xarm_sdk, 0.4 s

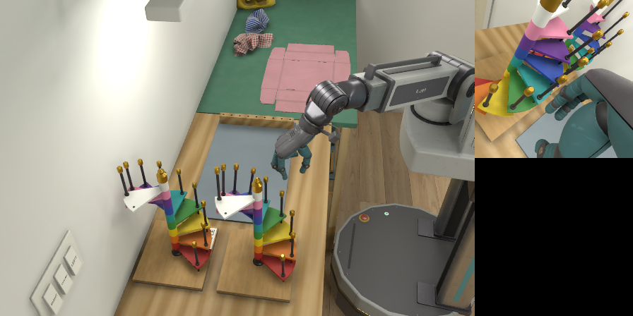R 436 453 1075, -12 -3 -99, 90 42 -12, 35, tips 15 23 122, 24 73 123, 6 73 123, -9 32 79, -18 32 71. Base. Camera 290 1380 1966, 23 -71 -67, -96 -27 -4
arm.set_servo_cartesian([435.5, 453.0, 1074.7, -173.3, -1.5, 115.0])
arm.set_gripper_position(319)
arm.move_thumb(14.6, 22.7, 122.0)
arm.move_index(23.5, 72.7, 123.3)
arm.move_middle(6.2, 72.5, 122.7)
arm.move_ring(-8.5, 31.9, 78.6)
arm.move_little(-18.2, 32.3, 70.5)
base.move(0.0, 0.0, 0.0)

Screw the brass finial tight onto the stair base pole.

arm.set_servo_cartesian([458.3, 496.7, 1162.2, -175.7, -1.6, 125.0])
arm.set_gripper_position(320)
arm.move_thumb(14.7, 22.8, 122.0)
arm.move_index(23.4, 72.6, 123.4)
arm.move_middle(6.2, 72.1, 122.7)
arm.move_ring(-9.4, 31.4, 78.1)
arm.move_little(-18.0, 32.2, 71.1)
